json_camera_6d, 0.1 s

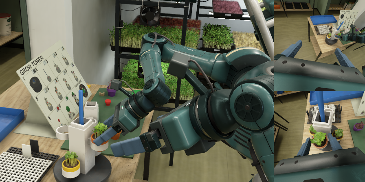R -104 125 996, -76 59 28, 2 -41 91, 56. L 12 70 569, -67 27 70, 63 -29 72, 110. Base. Camera 737, 4 -91 -41
{"right": {"position": [-0.104, 0.125, 0.996], "rotation": [-0.651, -0.698, -0.300, 0.022, -0.412, 0.911], "gripper": 0.056}, "left": {"position": [0.012, 0.070, 0.569], "rotation": [-0.397, -0.917, -0.025, 0.631, -0.293, 0.718], "gripper": 0.110}, "base": [0.000, 0.000, 0.000]}

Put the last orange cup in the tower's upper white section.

{"right": {"position": [-0.097, 0.120, 0.993], "rotation": [-0.651, -0.697, -0.300, 0.022, -0.412, 0.911], "gripper": 0.064}, "left": {"position": [0.012, 0.070, 0.569], "rotation": [-0.397, -0.917, -0.025, 0.631, -0.293, 0.718], "gripper": 0.110}, "base": [0.000, 0.000, 0.000]}
